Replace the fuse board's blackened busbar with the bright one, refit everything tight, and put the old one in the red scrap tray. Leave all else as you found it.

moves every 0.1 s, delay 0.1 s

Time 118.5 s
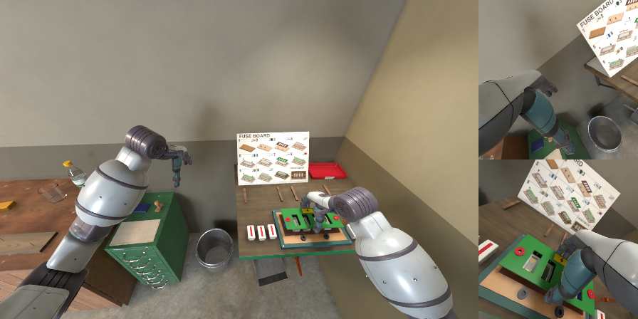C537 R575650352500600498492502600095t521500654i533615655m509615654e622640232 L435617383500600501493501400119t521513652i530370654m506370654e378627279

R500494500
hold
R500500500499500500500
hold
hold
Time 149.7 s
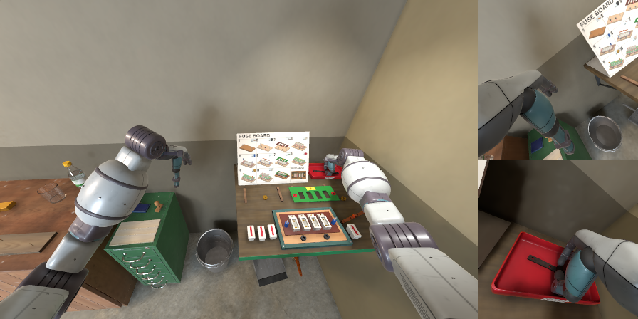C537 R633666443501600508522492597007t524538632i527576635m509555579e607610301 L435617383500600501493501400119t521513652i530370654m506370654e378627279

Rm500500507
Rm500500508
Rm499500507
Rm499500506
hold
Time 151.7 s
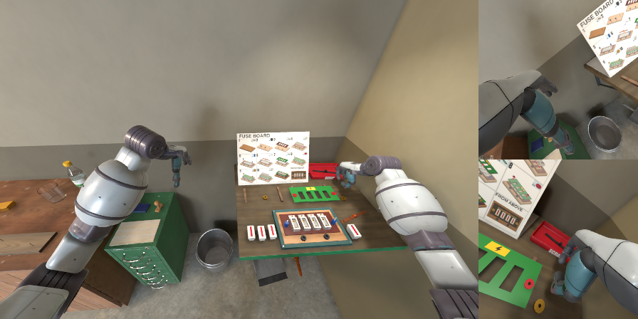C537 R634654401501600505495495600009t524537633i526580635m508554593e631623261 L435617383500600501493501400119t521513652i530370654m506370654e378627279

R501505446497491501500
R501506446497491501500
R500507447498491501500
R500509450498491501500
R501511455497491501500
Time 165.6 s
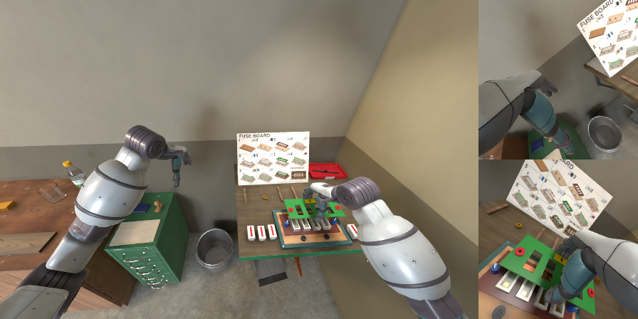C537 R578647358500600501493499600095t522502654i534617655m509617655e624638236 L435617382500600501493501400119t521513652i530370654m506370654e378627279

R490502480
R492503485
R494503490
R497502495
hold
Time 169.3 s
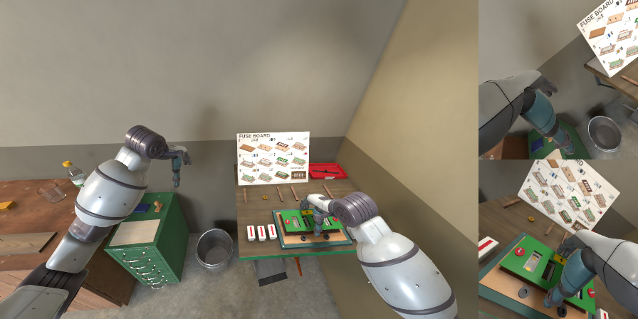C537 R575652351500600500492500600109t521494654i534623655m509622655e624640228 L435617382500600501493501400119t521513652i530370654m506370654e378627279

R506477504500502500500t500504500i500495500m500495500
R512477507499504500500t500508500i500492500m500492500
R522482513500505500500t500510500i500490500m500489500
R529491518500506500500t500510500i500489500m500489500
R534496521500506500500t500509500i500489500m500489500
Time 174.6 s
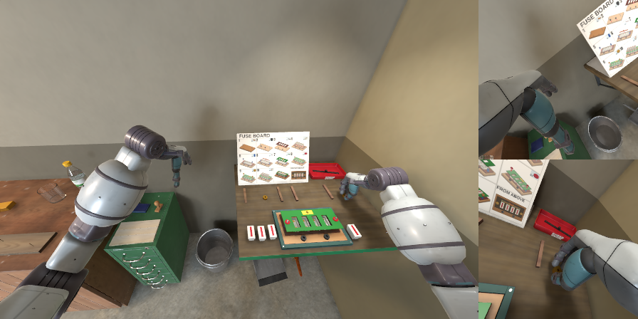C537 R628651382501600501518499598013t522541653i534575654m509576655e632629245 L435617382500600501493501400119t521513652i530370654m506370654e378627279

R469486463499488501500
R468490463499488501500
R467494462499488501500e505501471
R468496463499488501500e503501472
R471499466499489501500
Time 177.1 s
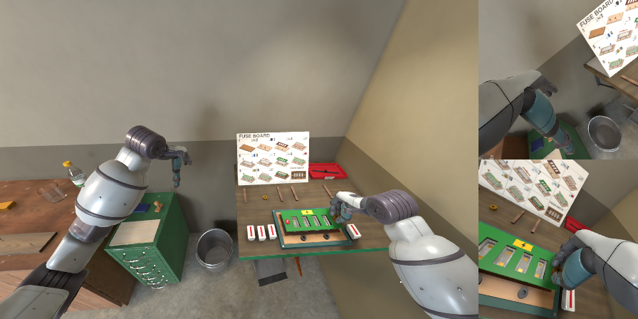C537 R602649351499600500529500596012t522542653i534574654m508575654e624640223 L435617383500600501493501400119t521513652i530370654m506370654e378627279

R499501500500557499500i498490496
R499500501500553498500t501516495i498492497m500491496
R499500500499535498500t500505498i499497499m500497499
R499500500499514498500t499500500i500501500m500501500
R500500499t500499500
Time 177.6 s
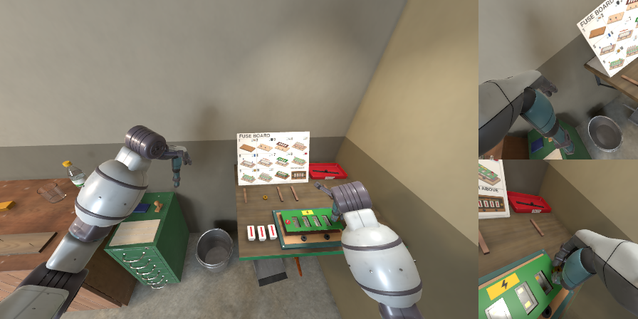C537 R601649350499600501585500553014t522541653i534575654m508576655e604651237 L435617382500600501493501400119t521513652i530370654m506370654e379627279

Ri500501500
Rt500499500m500501500
Rt500497500i500502500m500503500
Rt500494500i500505500m500505500
Ri499505500m500505500
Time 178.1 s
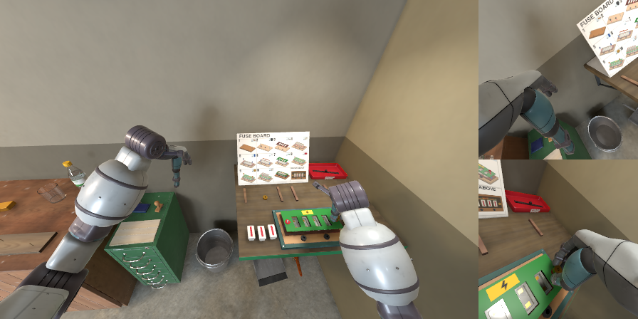C537 R601649350500600500585500553021t522538653i534579654m508580655e604651237 L435617382500600501493501400119t521513652i530370654m506370654e378627279

Rt499497500m500502500
R501500501i500501500
R503500502
R505501505i500499500
R503501512500496500500
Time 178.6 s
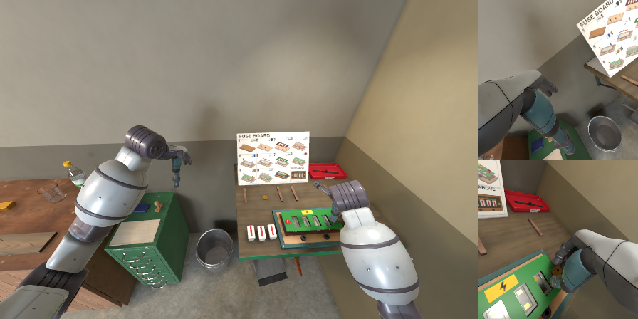C537 R602649351500600500585500553026t521535653i534582655m508582655e604650238 L435617383500600501493501400119t521513652i530370654m506370654e378627279

R501500519500492500500
R506500520500490500500
R513501517500490500500t502504499
R518501508500490501500t500506499
R519500498500490501500
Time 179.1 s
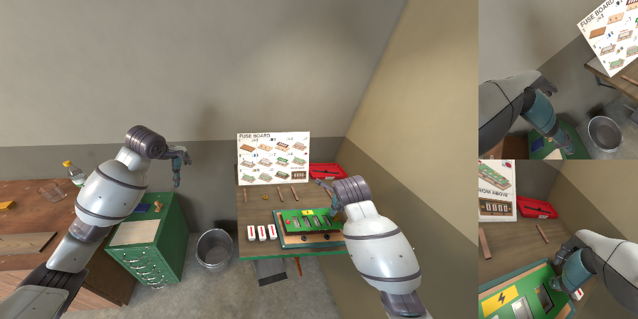C537 R606649359500600500575500566028t525533653i533581654m508582655e609647241 L435617382500600501493501400119t521513652i530370654m506370654e379627279

R515500488501490500500t496505499
R508500481501489500500t492501500
R497501479500489500500t493497501e514496473
R488501483500490500500t495493501e510497478
R480501492500490501500t498491502
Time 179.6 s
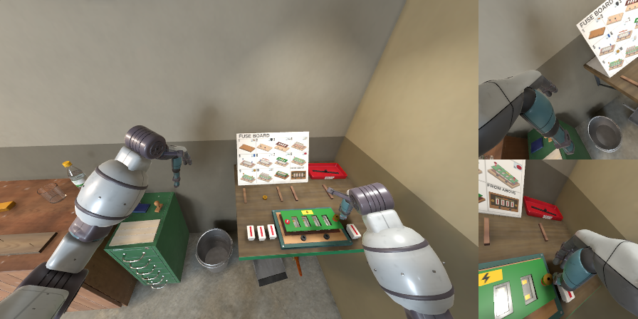C537 R608649352501600500562499578020t518541652i533581654m508582655e616645230 L435617383500600501493501400119t521513652i530370654m506370654e378628279

R477501500500490501500t501491501
R479500510500489500500t504493501
R486500517500490500500t505497501
R496500521500490501500t505500500
R505501520500490501500t504503500
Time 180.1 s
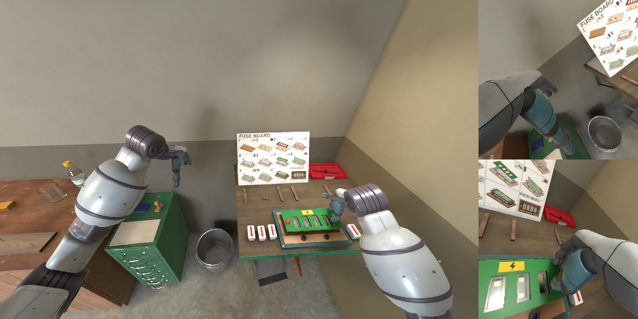C537 R600649357500600500547500588031t520530654i533581654m508582655e617644233 L435617383500600501493501400119t521513652i530370654m506370654e378627279

R513500513500490501500t502504500
R518500505500490500500t500506499
R518500496500490500500t497506499
R516501487500490500500t492504499
R508500480500489501500t491498500
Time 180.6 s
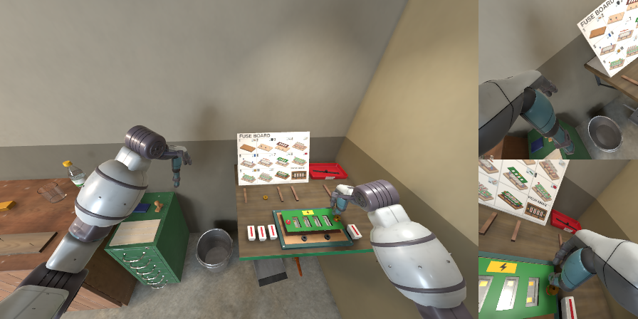C537 R607649359500600500530500595018t526543652i533581654m508582655e624639230 L435617382500600501493501400119t521513652i530370654m506370654e378627279

R498501478500489500500t492492501
R486501482500490500500t495488502
R480501488500491500500t499487503
R484502491500494501500t504489503
R492503492t505494502
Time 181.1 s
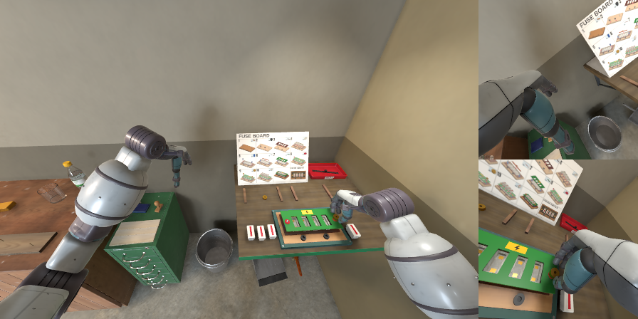C537 R602649352500600501514499599029t517532653i533581654m508582655e628637223 L435617383500600501493501400119t521513652i530370654m506370654e378627279

Rt504500500
R501500498t503504499
R501500499
hold
hold
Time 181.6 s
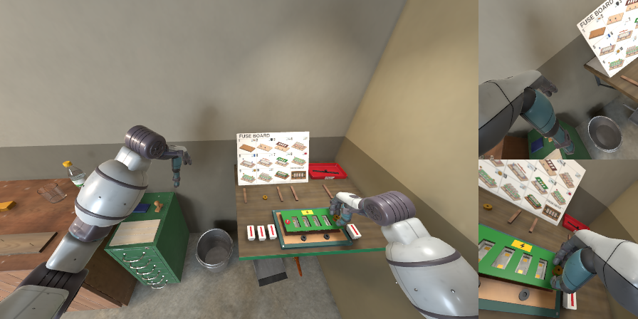C537 R602650350500600500514500599027t521534653i533581654m508582655e628637221 L435617383500600501493501400119t521513652i530370654m506370654e378627279

Rt500501500
R500500499
R500499498
R493499502500498500500
R483499511500494500500
R481500521499492500500
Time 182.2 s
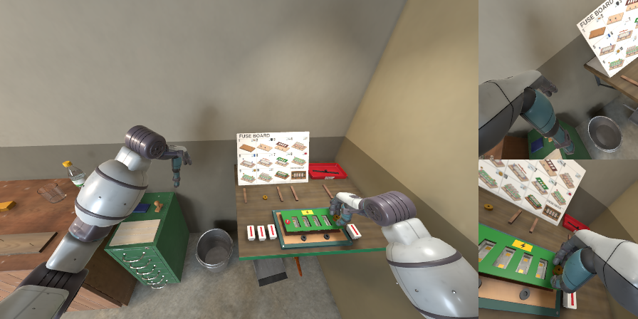C537 R600649351500600500512500599026t521535653i533581654m508582655e627637223 L435617383500600501493501400119t521513652i530370654m506370654e378627279

R489500528500491500500
R503500528500491500500
R517500523500492500500
R525500511500492501500
R527500497501491501500
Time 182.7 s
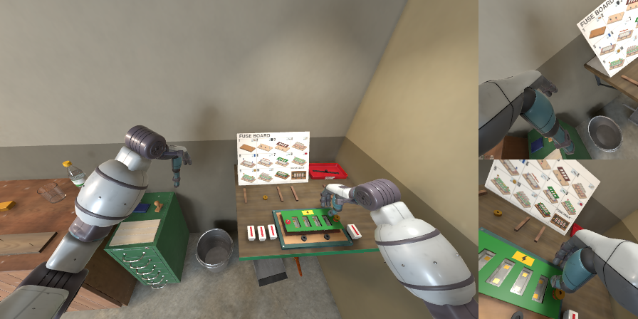C537 R600649363500600499497501600026t521535653i533581654m508582655e630633233 L435617382500600501493501400119t521513652i530370654m506370654e378627279

R520500484501491500500
R506499476501491500500
R493500476500491500500
R486501480499492500500
R480500488499492501500t504498501
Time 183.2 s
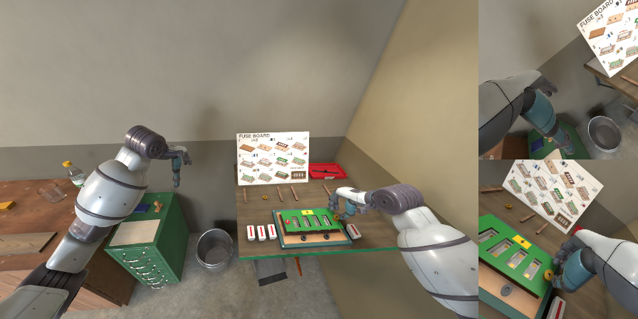C537 R604649355501600501480500598026t517535653i533581654m508582655e637629223 L435617383500600501493501400119t521513652i530370654m506370654e378627279

R477500497500491501500t505500501
R479500507500491501500t505502500
R484501515500492500500t504504500
R494500519500492500500
R504500519500491501500t501504499
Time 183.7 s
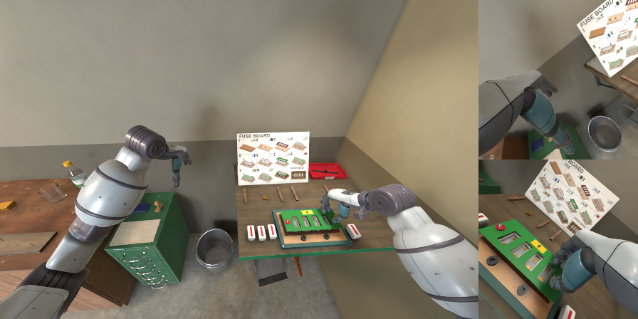C537 R595650356501600501465500594028t524533654i533581654m508582655e637628229 L435617383500600501493501400119t521513652i530370654m506370654e378627279

R513500514500491501500t499504499
R519500506500491500500t496502499
R520500495500491500500t494499500
R518501486500491500500t494496501
R510501479500491500500t495491502e508493483
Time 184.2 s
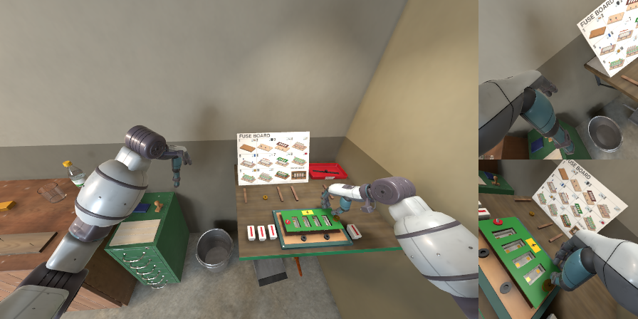C537 R601649359500600501450499587017t522543651i533581654m508582655e641623230 L435617382500600501493501400119t521513652i530370654m506370654e378627279

R498501475499491500500t499489502
R493501478499493500500t501490502
R496502486t503494501
R500501495t503499500
R502501499t502502500
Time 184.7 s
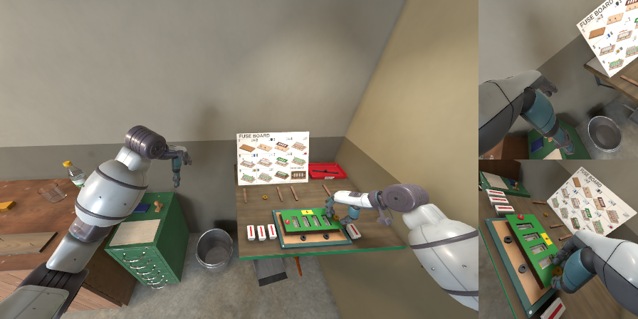C537 R602650351500600500441500581030t520531654i533581654m508582655e643622224 L435617383500600501493501400119t521513652i530370654m506370654e378627279

Rt501503500
hold
hold
hold
hold
R499500500
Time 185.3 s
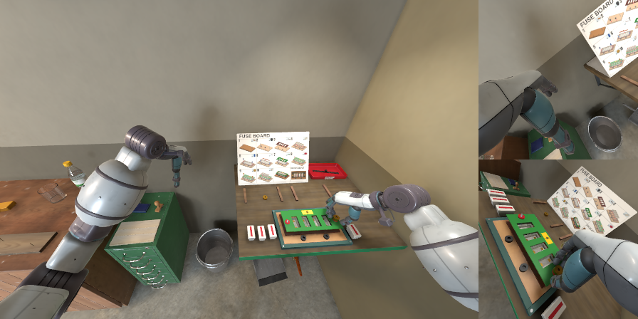C537 R602650351500600500441500581027t521534654i533581654m508582655e643621224 L435617383500600501493501400119t521513652i530370654m506370654e378627279

hold
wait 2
Rt500505500i500497500m501497500
Rt500506500i500495500m501495500
Rt500506500
Rt500506500i500495500m500499500
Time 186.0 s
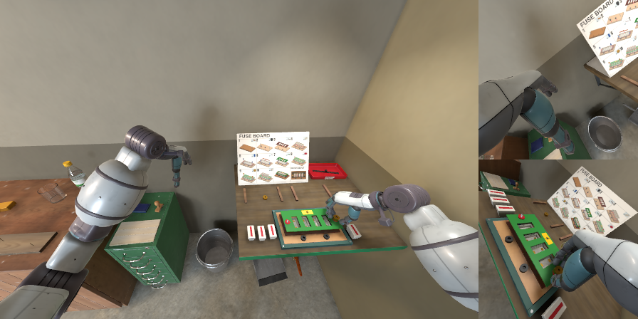C537 R602650350500600500441500581019t521539654i533578655m509579655e643621224 L435617383500600501493501400119t521513652i530370654m506370654e378627279

Rt500506499i500495500m500500499
Rt500501499i500495500
Rt500506498i500498499m499496499
Rt501515495i499494497m499491497
Rt502520494i498492497m499489497
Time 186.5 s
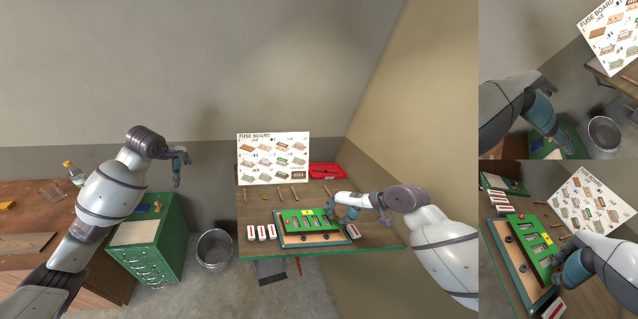C537 R602650350500600500441500581015t521541653i534574655m509579655e643622224 L435617383500600501493501400119t521513652i530370654m506370654e378627279

hold
R500499500500511500500t502519494
R499500500500531500500i499492497m500491496e485518487
R498500500500546500500t502521493i499491497m500490496
R498500500501553499500t502523492i498490496m500489495e461540495
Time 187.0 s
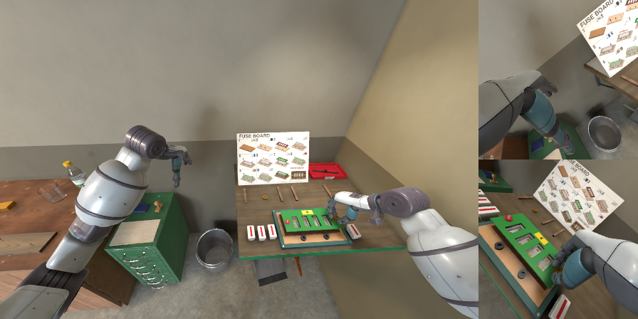C537 R602650350499600499475500597013t521543653i534574654m509578655e638628220 L435617383500600501493501400119t521513652i530370654m506370654e378627279

R498500500501556498500t503525491i498489496m499487495
R498500501500557498500
R499499501500557498500
R500499501500557498500t504524491
R499499501500549498500
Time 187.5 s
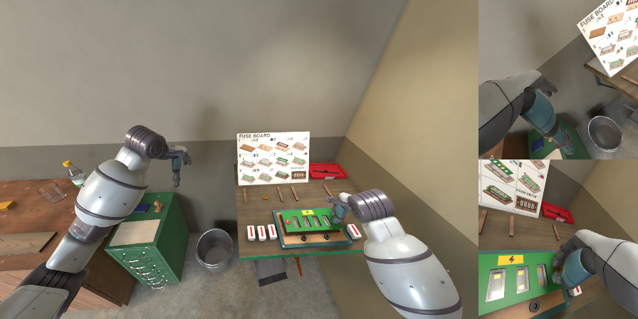C537 R601650350499600501569500572012t521543653i534574654m509577654e611648231 L435617382500600501493501400119t521513652i530370654m506370654e378627279

R499498500499528498500
hold
R501499499499501499500
hold
Rt501515495i498493497m500493497
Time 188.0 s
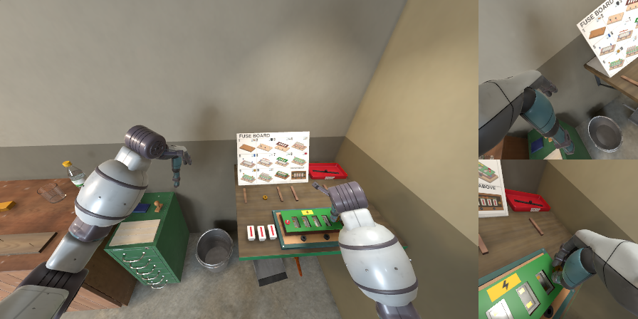C537 R601650351500600500585500552012t522544653i534574654m508577655e603651237 L435617382500600501493501400119t521513652i530370654m506370654e378627279

Rt500503500i500499500m500499500
Rt499500500i500501500m500501500
Rt500499500
Rm500501499
Rt500500499i500501500
Rt499497500i500504500m500504500
Rt499493499i499506499m500505500
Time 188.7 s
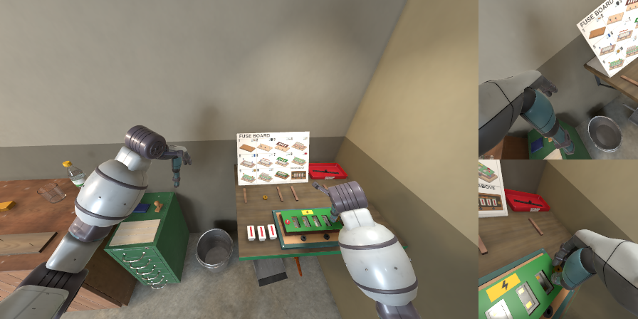C537 R601650350500600500585500552017t522541653i535577655m509580654e604651237 L435617382500600501493501400119t521513652i530370654m506370654e378627279

Ri499506500m500503500
Rt500496500i499502500
R499500500500491500500m500498500
R500500500500470500500
R501500499500452501500e549477461
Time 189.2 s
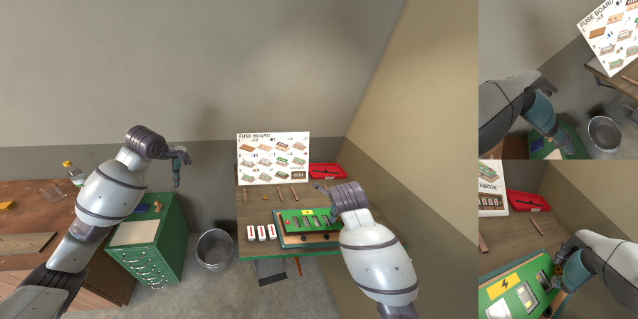C537 R601650350500600500580500561027t521534653i534581654m509583654e608649233 L435617382500600501493501400119t521513652i530370654m506370654e378627279

R502500498500444502500
R502500498500443502500
R501500499500443502500
R501499500500444502500
R501499500500446503500e541458501
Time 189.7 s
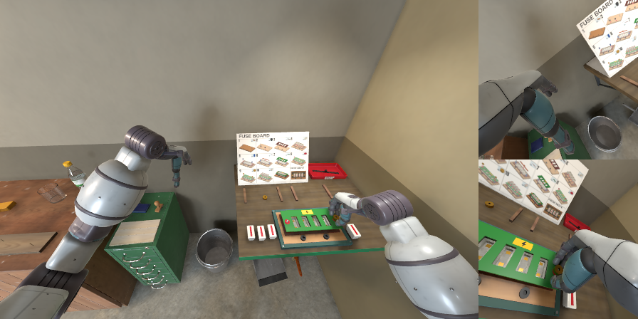C537 R601650350502600499493501600027t521534653i533581654m509582654e637628221 L435617383500600501493501400119t521513652i530370654m506370654e378627279

R502498500500452503500
R502499500501471503500
R502498501501489502500
hold
R500499500t500502500i500499500m500498500
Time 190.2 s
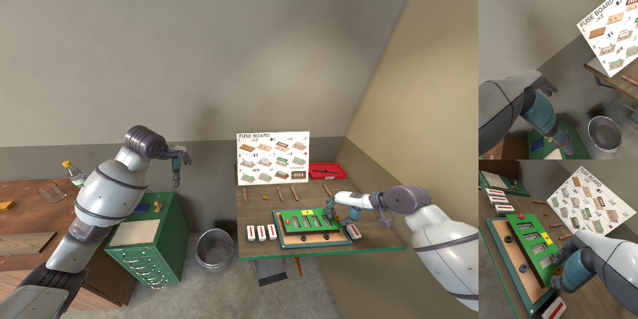C537 R602650350501600501441500581027t521534653i533581654m509582654e645619223 L435617382500600501493501400119t521513652i530370654m506370654e378627279

Rt500505500i500496500m500495500
hold
Rt500504500i500496500m501500500
Rt500504500i500496500
Rt500504500i500496500
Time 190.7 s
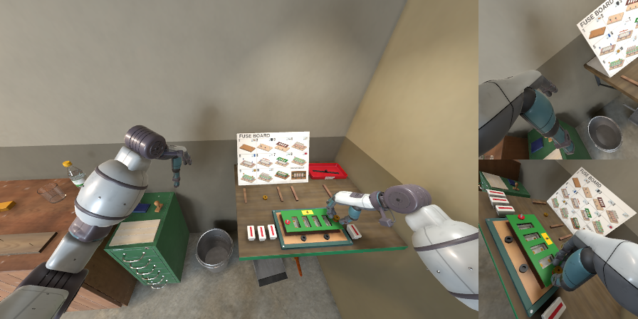C537 R602650350500600501441500581018t521539653i533577654m509579655e645619223 L435617382500600501493501400119t521513652i530370654m506370654e378627279

Rt500501500i500496500
Rt501505499i500498500m499496499
Rt501514496i499494498m499492497
Rt502521492i498490496m499489495
R500500499500504500500m500490496
R499500500500521500500t502521493i498490497m500489497e490512491
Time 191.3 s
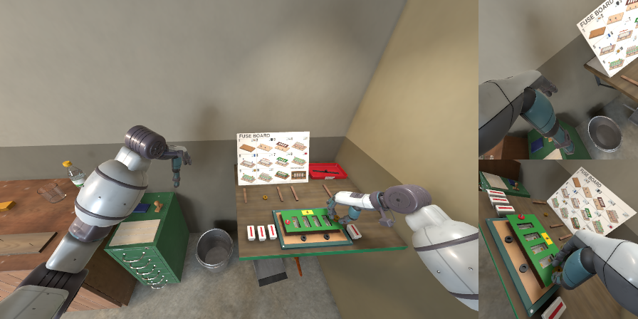C537 R602650350500600500442500581013t522543653i534574654m509578654e645620223 L435617382500600501493501400119t521513652i530370654m506370654e378627279

R498500500500539500500t502522492i498489496m500488496
R498500500500549499500t503523492m499488496e468535491
R498500500500553499500t504524492i498489496m499487495
R498500501500555499500i498489496
R499500501500556498500
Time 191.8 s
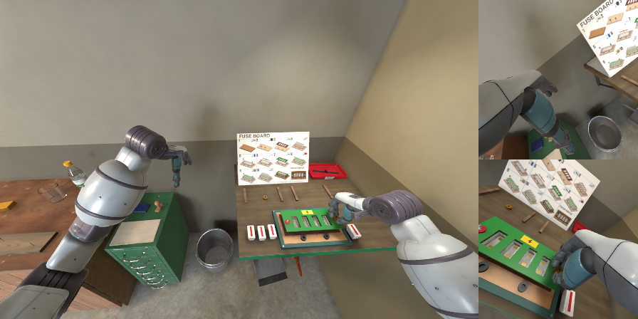C537 R601650350499600500513500599012t520544652i534574654m509578654e628637222 L435617383500600501493501400119t521513652i530370654m506370654e378627279

R499500501500557498500
R500500501500557498500
R500499501500542498500
R500499500499520498500
hold
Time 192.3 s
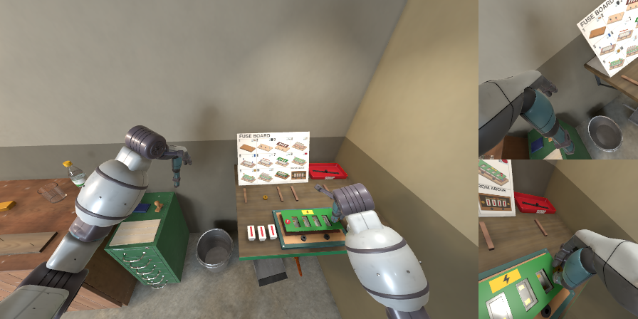C537 R601650351499600501584500554011t519544653i534573654m509578655e606650236 L436617382500600501493501400119t521513652i530370654m506370654e379627279

hold
Rt507521493i498490497m499488495
Rt503510497i499496499m500494498
Rt499500500i499500500m500500501
Rt500499500i500501500m500501500
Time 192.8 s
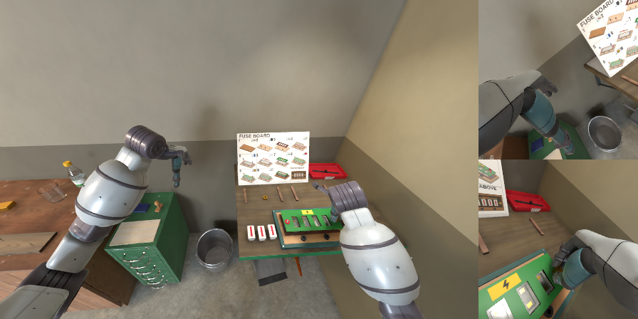C537 R601650351500600500585500553012t519543653i534573654m509579655e606650237 L435617383500600501493501400119t521513652i530370654m506370654e378627279

hold
Rt500500499i500501499m500501499
Rt500499500i500502500m500502500
Rt501494500i499506500m500505500
Rt502492500i499507500m500503500
